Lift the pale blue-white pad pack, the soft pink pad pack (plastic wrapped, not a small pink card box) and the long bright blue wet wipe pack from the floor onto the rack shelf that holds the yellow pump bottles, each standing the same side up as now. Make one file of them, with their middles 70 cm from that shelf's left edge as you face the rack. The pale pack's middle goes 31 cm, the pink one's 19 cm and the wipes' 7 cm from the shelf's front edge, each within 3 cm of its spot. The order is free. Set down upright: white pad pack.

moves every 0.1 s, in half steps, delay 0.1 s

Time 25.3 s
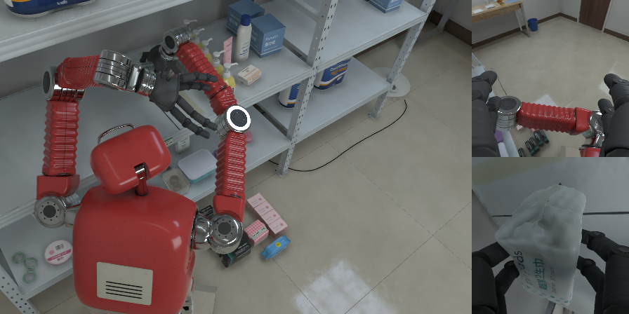C551 R444754554452585524533543416051t519468646i518535647m482531647r482467646e517740481 L500676434590544506501511401126t518574647i518426647m482426647r482574647e399701474

R464536541
R473534531502502501500t500504499
R483526521t500505499r500506499
R490522515
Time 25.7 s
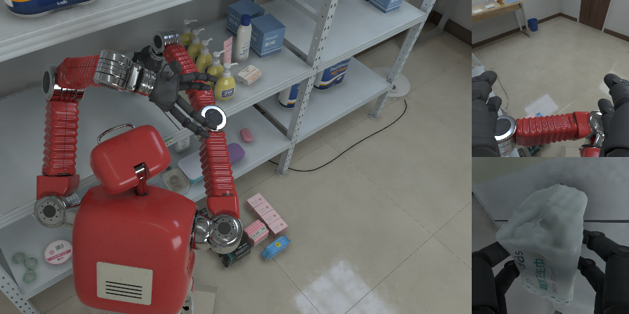C551 R435763563453584526532544416052t519467647i518535647m482531647r482467647e500741480 L500676435590544506501511401126t518574647i518426647m482426647r482574647e399701474

R492512509
hold
hold
Rr500505499
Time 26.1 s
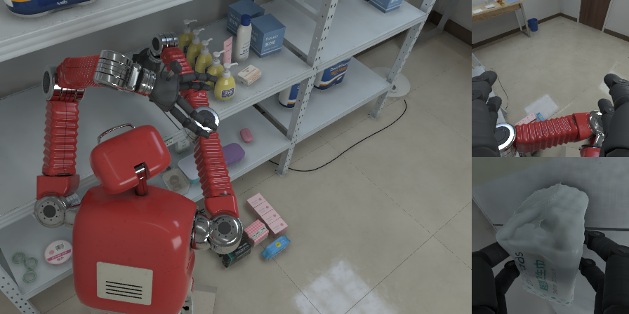C551 R434766566452584526532544416051t519468646i518535647m482531647r482467647e495742480 L500676435590544506501511401126t518574647i518426647m482426647r482574647e399701474

hold
hold
L499496496
L501494496
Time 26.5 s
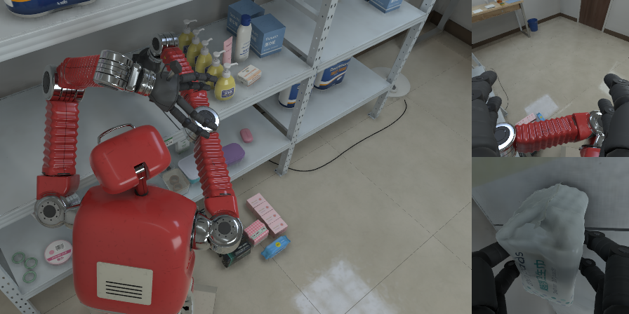C551 R434766566453584527532544416051t519468646i518535647m482531647r482467647e495742480 L500676434590544506501511401126t518574647i518426647m482426647r482574647e399701474

L501494496
hold
hold
hold
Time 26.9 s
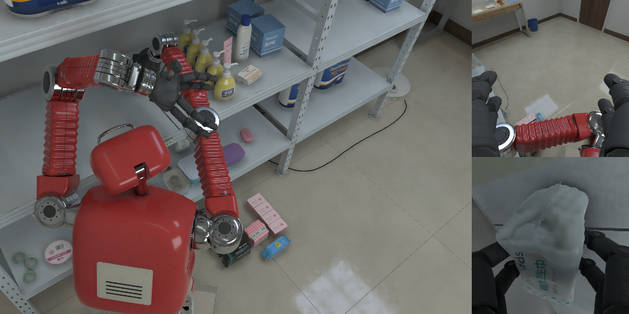C551 R434766566453584527532544416051t519468646i518535647m482531647r482467647e495742480 L500676434590544506501511401126t518574647i518426647m482426647r482574647e400700474

hold
hold
hold
hold
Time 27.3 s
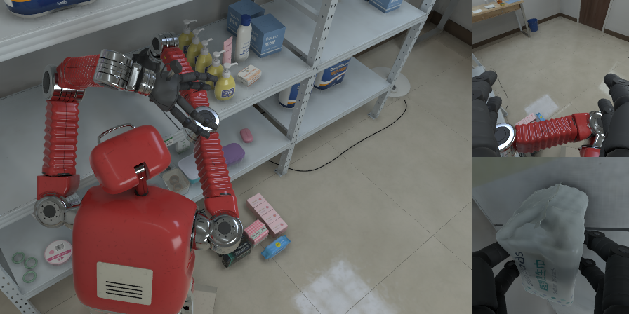C551 R434766566453584527532544416051t519468646i518535647m482531647r482467647e495742480 L500676434590544506501511401126t518574647i518426647m482426647r482574647e400700474

hold
hold
hold
hold
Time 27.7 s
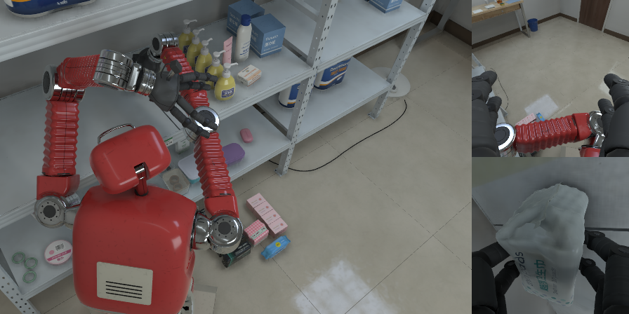C551 R434766566453584527532544416051t519468646i518535647m482531647r482467647e495742480 L500676434590544506501511401126t518574647i518426647m482426647r482574647e400700474

hold
hold
hold
hold
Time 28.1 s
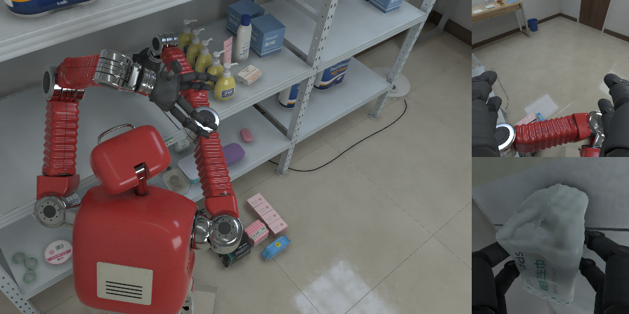C551 R434766566453584527532544416051t519468646i518535647m482531647r482467647e495742480 L500676434590544506501511401126t518574647i518426647m482426647r482574647e400700474

hold
hold
hold
hold
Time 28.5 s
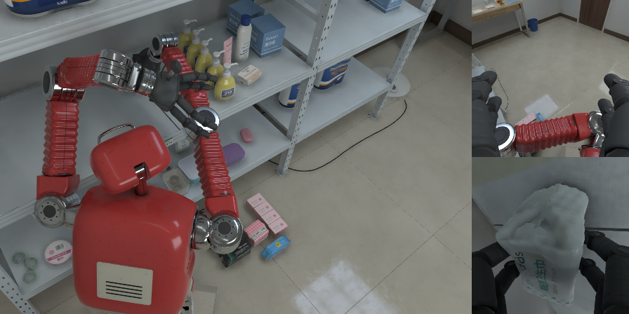C551 R434766566453584527532544416051t519468646i518535647m482531647r482467647e495742480 L500676434590544506501511401126t518574647i518426647m482426647r482574647e400700474

hold
hold
hold
hold
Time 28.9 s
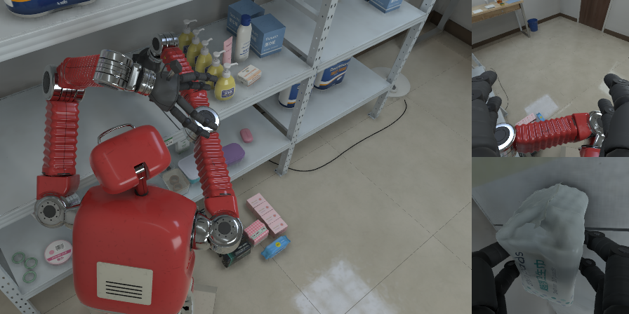C551 R434766566453584527532544416051t519468646i518535647m482531647r482467647e495742480 L500676434590544506501511401126t518574647i518426647m482426647r482574647e400700474

hold
hold
hold
hold
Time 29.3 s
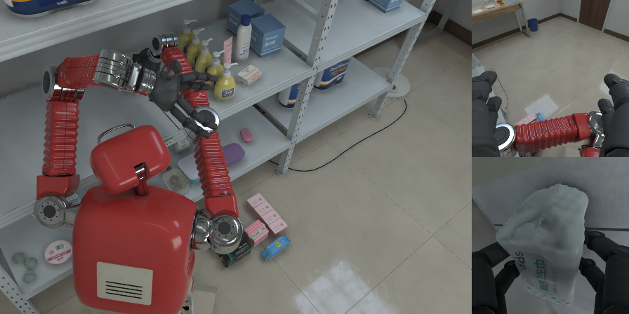C551 R434766566453584527532544416051t519468646i518535647m482531647r482467647e495742480 L500676434590544506501511401126t518574647i518426647m482426647r482574647e400700474

hold
hold
hold
hold
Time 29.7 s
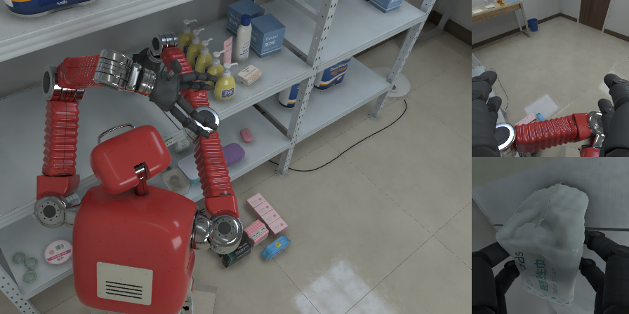C551 R434766566453584527532544416051t519468646i518535647m482531647r482467647e495742480 L500676434590544506501511401126t518574647i518426647m482426647r482574647e400700474

hold
hold
hold
hold
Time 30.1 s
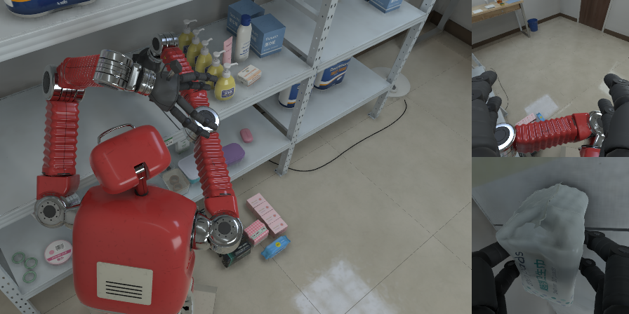C551 R434766566453584527532544416051t519468646i518535647m482531647r482467647e495742480 L500676434590544506501511401126t518574647i518426647m482426647r482574647e400700474

hold
hold
hold
hold
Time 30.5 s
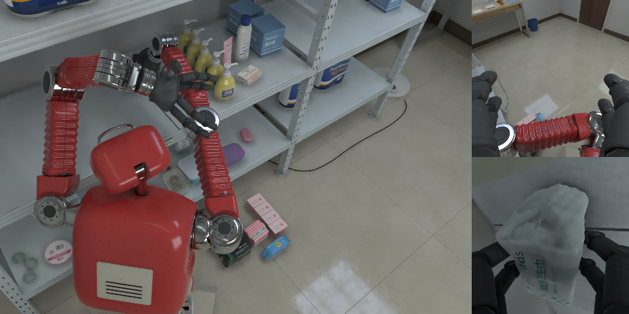C551 R434766566453584527532544416051t519468646i518535647m482531647r482467647e495742480 L500676434590544506501511401126t518574647i518426647m482426647r482574647e400700474

hold
hold
hold
hold
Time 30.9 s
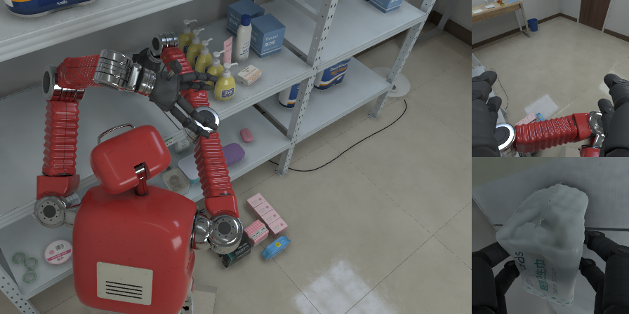C551 R434766566453584527532544416051t519468646i518535647m482531647r482467647e495742480 L500676434590544506501511401126t518574647i518426647m482426647r482574647e400700474

hold
hold
R499500498
R499502498t500503500i500495500m500493499r500504500
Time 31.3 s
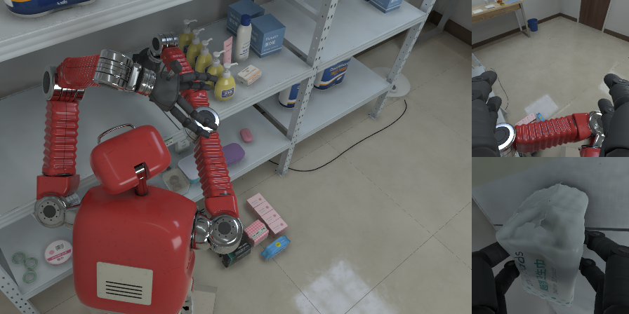C551 R434766566453584527532544416051t519468646i518535647m482531647r482467647e495742480 L500676434590544506501511401126t518574647i518426647m482426647r482574647e400700474

Rt500499500i500499500m500500499r500499500
Rt500492500i500505500m500508499r500493500
Rt500489500i500509500m500513500r500489500
Rt500486499i500513499m500516499r500486499
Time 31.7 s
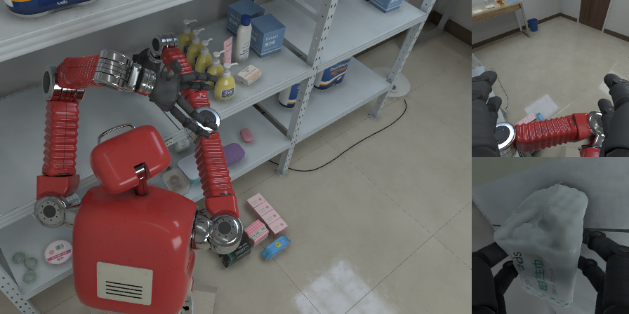C551 R434767566453584527532544416058t519464647i518537647m482535647r482463647e496743480 L500676434590544506501511401126t518574647i518426647m482426647r482574647e400700474

Rt500484499i500514499m500516499r500486499
Rt500488500i500512500m500512500r500488500
Rt500491500i500510500m500510500r500490500
Rt500492500i500510500m500509500r500490500
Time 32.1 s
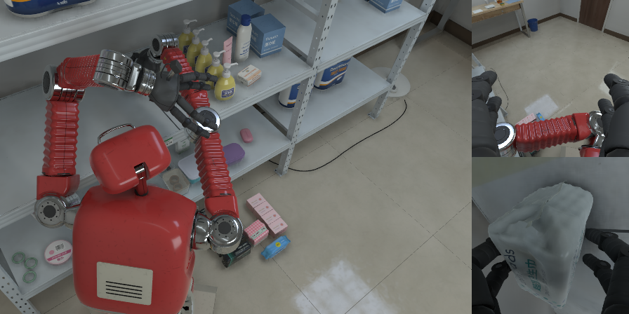C551 R434767566453584527532544416091t519445646i518552646m482553646r482447646e496743480 L500676434590544506501511401126t518574647i518426647m482426647r482574647e400700474

Rt500492500i500509500m500508500r500492500
Rt500495500
hold
hold
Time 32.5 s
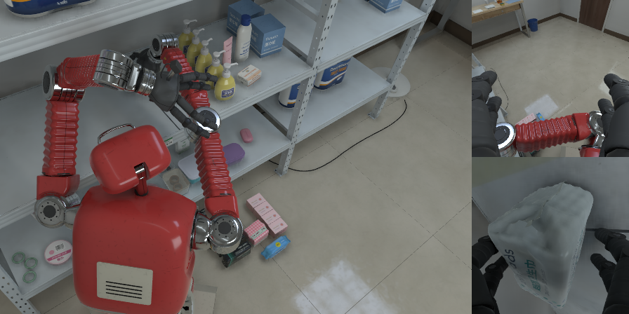C551 R434767566453584527532544416111t519436646i518563647m482563647r482437647e496743480 L500676434590544506501511401126t518574647i518426647m482426647r482574647e400700474

hold
R499494498
R501476498505502503500
R503454495510504505500
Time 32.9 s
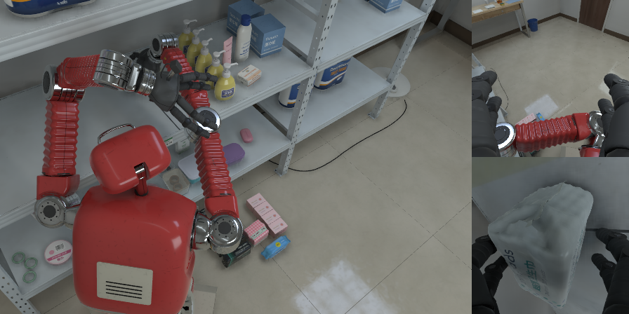C551 R434767566453584527531544416112t519436646i518564647m482564647r482436647e496742480 L500676434590544506501511401126t518574647i518426647m482426647r482574647e400700474

R515434487512504505500
R524428476512504505500
R546434458508502500500
R566456441505498495500
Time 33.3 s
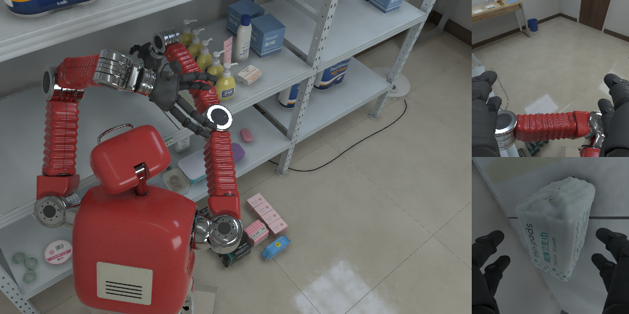C551 R436755564451580535527552419112t519436646i518564647m482564647r482436647e508740481 L500676434590544506501511401126t518574647i518426647m482426647r482574647e400700474

R580476431501496489500
R587492427500494485500
R586502430499494484500
R584508430497494482500
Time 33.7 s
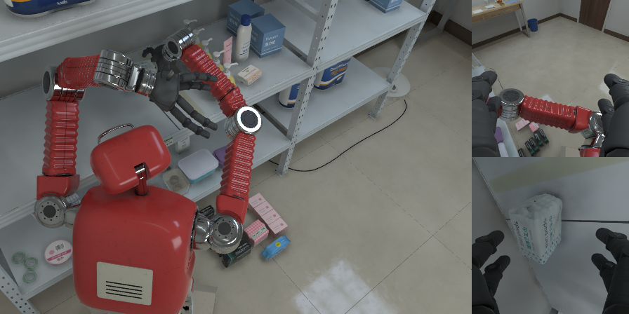C551 R452750550456582536532552421112t519436646i518564647m482564647r482436647e531739479 L500676434590544506501511401126t518574647i518426647m482426647r482574647e400700474

R586512430496496480500
R584514430498496480500
R585518432499494482500
R585522432499496482500i500501500m500501500r500499500
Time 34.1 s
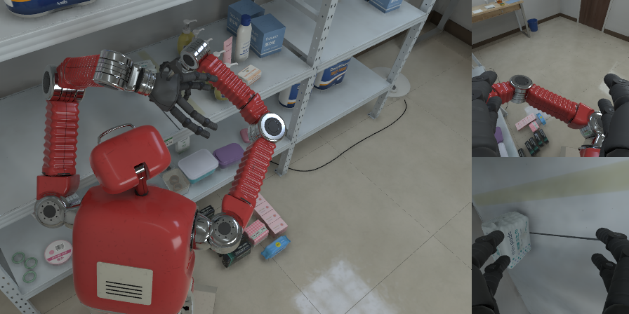C551 R470752536466587535541547422112t519436646i518564647m482564647r482436647e550739474 L500676434590544506501511401126t518574647i518426647m482426647r482574647e400700474

R587528433498496480500t500496500i500504500m500505500r500495500
R584530437498496480500t500494500i500506500m500506500r500494500
R584536437499496482500
R584540438499498482500r500498500
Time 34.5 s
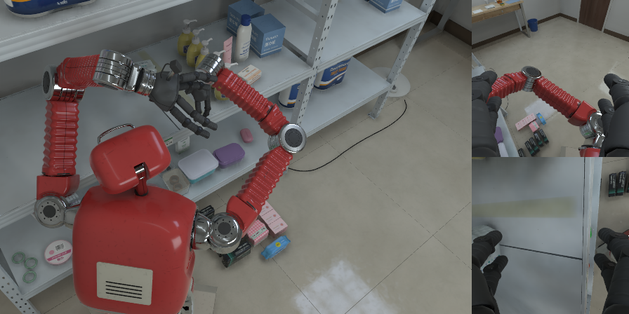C551 R488759522477591535549542424120t519432646i518568647m482568647r482432647e565742466 L500676434590544506501511401126t518574647i518426647m482426647r482574647e400700474

R580546444497498482500
R578552446498498484500
R577558451498498484500
R574566454500498485500e556530440
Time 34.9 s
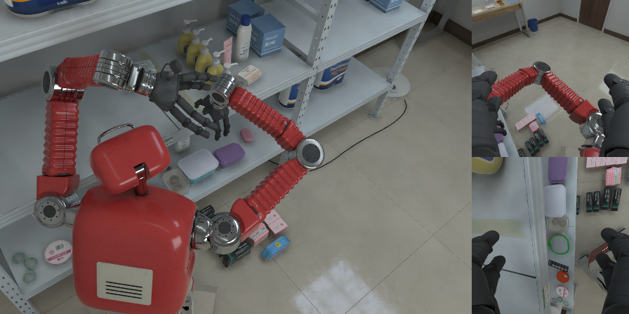C551 R506769510488593534555535424125t519430646i518570647m482570647r482430647e579748455 L500676434590544506501511401126t518574647i518426647m482426647r482574647e400700474

R566572462499500488500
R563580467499500488500
R559586475497500490500
R551590481498500492500
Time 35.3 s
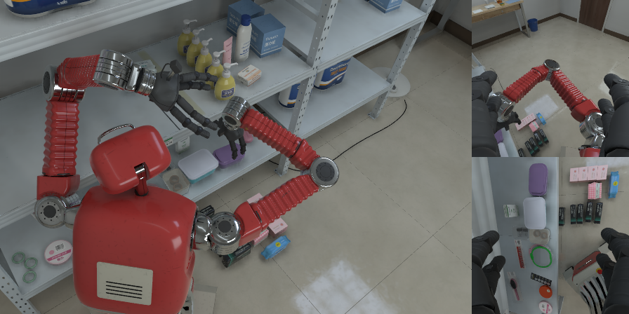C551 R523787501497594534559529425125t519430646i518570647m482570647r482430647e592758440 L500676434590544506501511401126t518574647i518426647m482426647r482574647e400701474

R547596489498500492500
R541598492498500494500e521536459 L499498498
R538600495498500494500e518532462
R537600498500500494500
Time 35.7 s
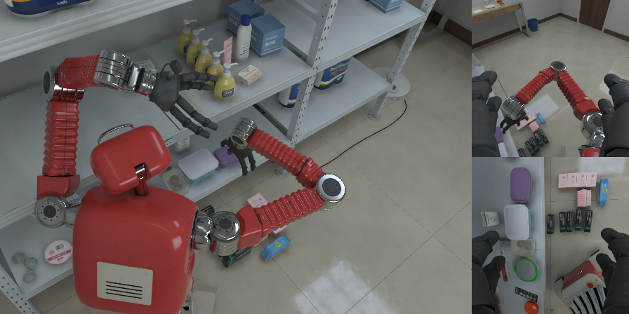C551 R531806499501595532560525424125t519430646i518570647m482570647r482430647e596764433 L500676434590544506501511401126t518574647i518426647m482426647r482574647e400701474

R534602501500500494500
R532604501498500494500
R530602502499500496500
R528606502501500496500
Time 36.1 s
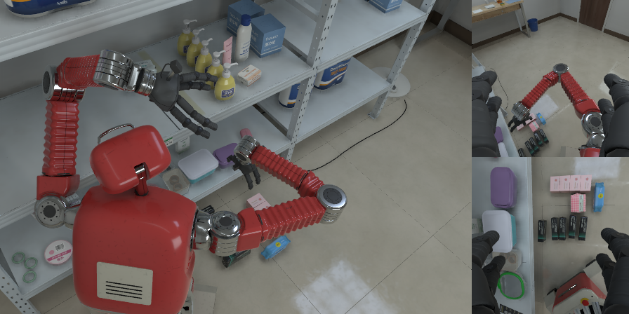C551 R539828499505595532561522424125t519430646i518570647m482570647r482430647e598772427 L500676434590544506501511401126t518574647i518426647m482426647r482574647e400700474

R528604504500500494500e499530496
R526604505500500494500e495528504
R526604505500500494500
R526606505500500494500
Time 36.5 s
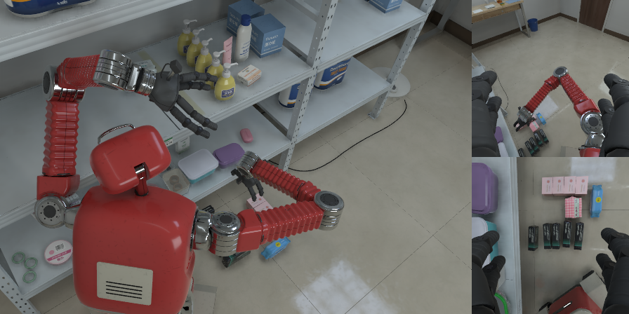C551 R545851500509595531562519424125t519430646i518570647m482570647r482430647e598779426 L500676434590544506501511401126t518574647i518426647m482426647r482574647e400701474

R526604505500500494500
R526606505500500494500
R526606505500500494500e482538518
R524604505500500494500
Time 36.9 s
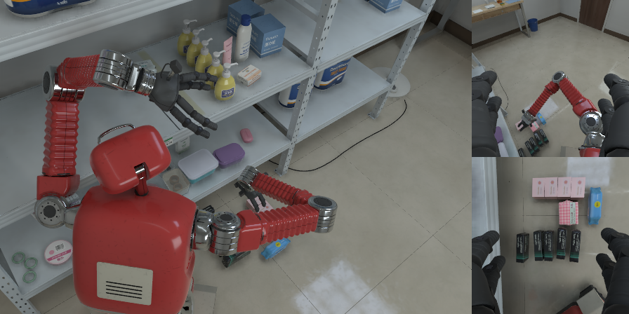C551 R551874502513594530563516424125t519430646i518570647m482570647r482430647e595787428 L500676434590544506501511401126t518574647i518426647m482426647r482574647e400701473

R525606507500500494500
R526606505500500494500
R526604505502498493500
R526602505502500491500e464550521
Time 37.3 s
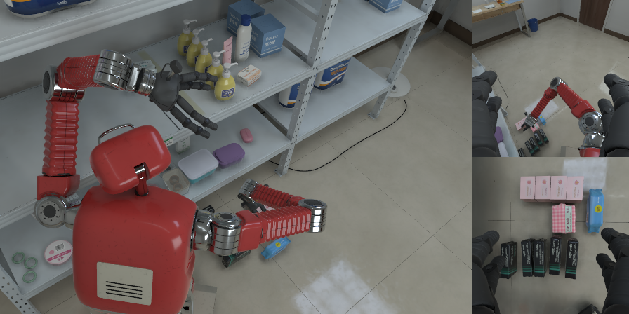C551 R556897503517594530564512424125t519430646i518570647m482570647r482430647e590797432 L500676434590544506501511401126t518574647i518426647m482426647r482574647e400701473

R524602505500500492500e459552524
R524604505500500494500e454556521
R524602505502500493500e449560519
R524594505502500493500
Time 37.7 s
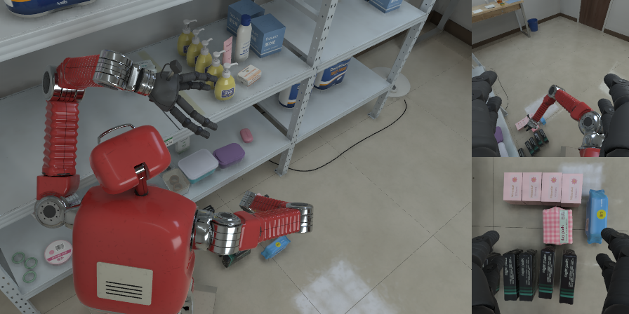C551 R562920504522593530564509424125t519430646i518570647m482570647r482430647e582808437 L500676434590544506501511401126t518574647i518426647m482426647r482574647e400701474

R518576503502500493500
R515560502
R509532502501500498500
R504508501
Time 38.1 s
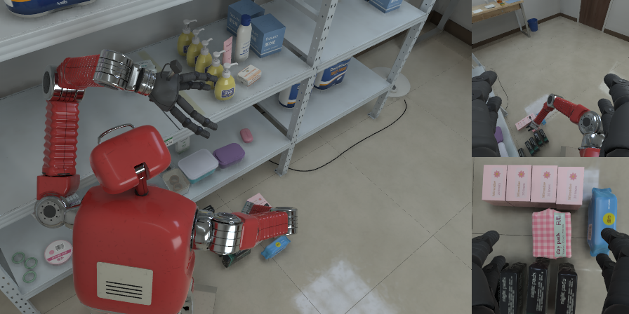C551 R566937505526592530565507424125t519430646i518570647m482570647r482430647e571819440 L500676434590544506501511401126t518574647i518426647m482426647r482574647e400700473

hold
hold
R498500499 L500500500
R497512497498500501500e499530484 L501510502e519524515
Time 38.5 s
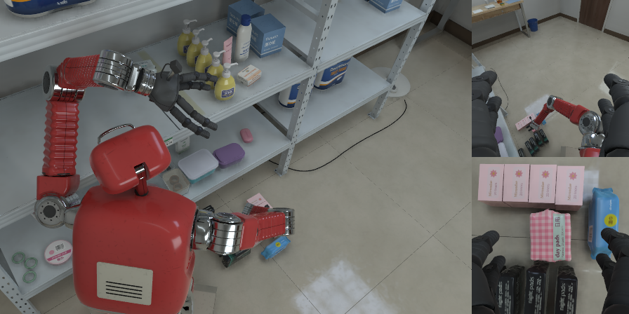C551 R567939505526591531565507424125t519430646i518570647m482570647r482430647e570820440 L500676434590544506501511401126t518574647i518426647m482426647r482574647e400700474

R498530494e502562464 L500526506498500499500e537548527
R502544491e504580457 L502540508e542562530
R502538499e504576462 L500538500e539554520
R502522506e499562467 L499526488e534538511
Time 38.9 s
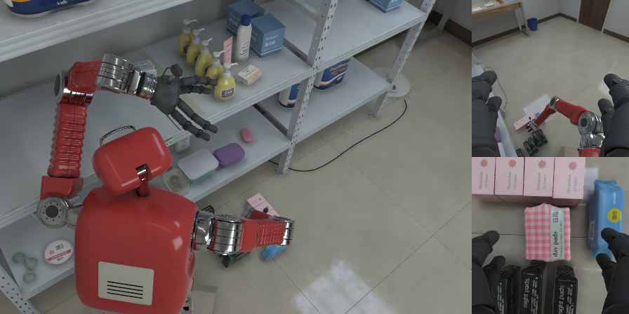C551 R566945504526592529565506424125t519430646i518570647m482570647r482430647e570830434 L501682436590543505501509400126t518574647i518426647m482426647r482574647e405709478

R503502510504500499500e495538474 L500508485502500501500e525518501
Re494518485
L498496494502500499500
hold
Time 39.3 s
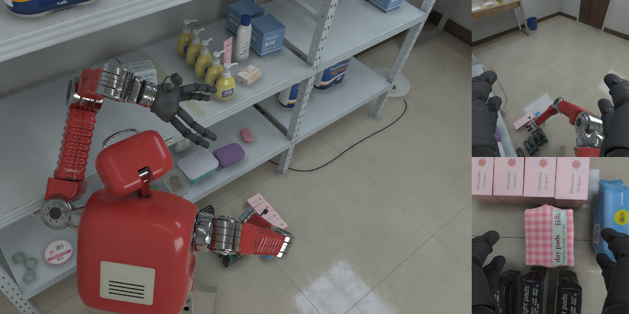C551 R567948505526592531565507424125t519430646i518570647m482570647r482430647e570839429 L500685434590544506501511401126t518574647i518426647m482426647r482574647e411713479

hold
R497516503
R493538506498498501500
R491554507
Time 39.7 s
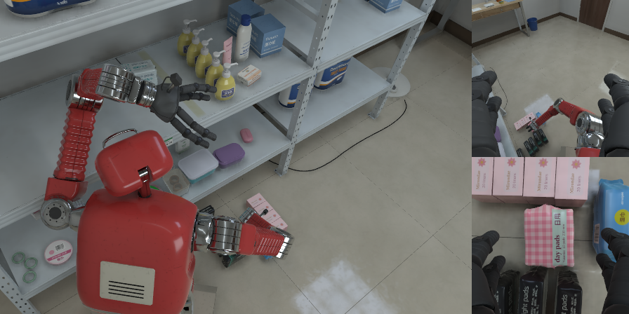C551 R567949506526591531565507424125t519430646i518570647m482570647r482430647e569840429 L500685434590543506501511401126t518574647i518426647m482426647r482574647e410714479

R498558507
R499554504
R501544502
R501534502
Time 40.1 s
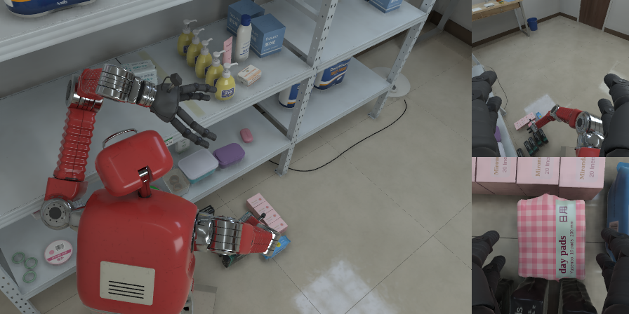C551 R566962507526592530566506425125t519430646i518570647m482570647r482430647e556845435 L500685434590543506501511401126t518574647i518426647m482426647r482574647e410714479

R501524502
R500512500
hold
hold
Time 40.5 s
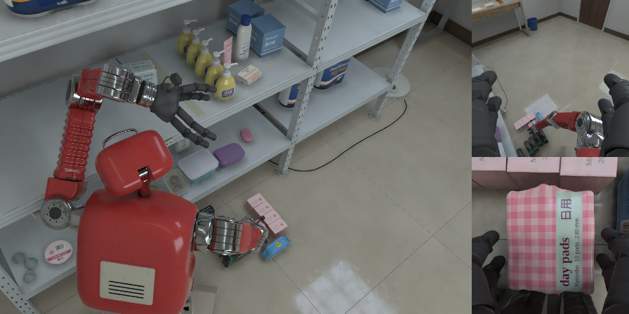C551 R566968507526592530565506425125t519430646i518570647m482570647r482430647e547848440 L500685434590543506501511401126t518574647i518426647m482426647r482574647e410714479

hold
Rt500504500i500498500m500498500r500502500
Rt500507500i500495500m500495500r500505500
Rt500509500i500492500m500492500r500508500
